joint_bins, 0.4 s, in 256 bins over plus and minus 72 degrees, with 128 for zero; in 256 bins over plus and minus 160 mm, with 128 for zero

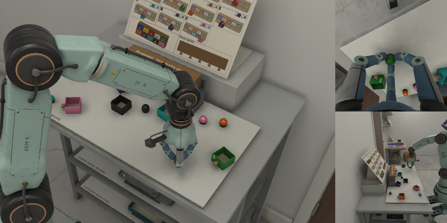R joints 31 -3 115 8 56 -75, 341 -184 854, 1 -1 -100, 76 65 0, 21, tips 0 -20 146, 14 8 146, -16 9 146. Torso joints 60. Base. Camera -250 -589 1732, 57 43 -70, 63 -78 3

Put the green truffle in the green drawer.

132 145 98 128 142 118 11 128 128 128 128 128 128 128 128 128 128 128 128 128
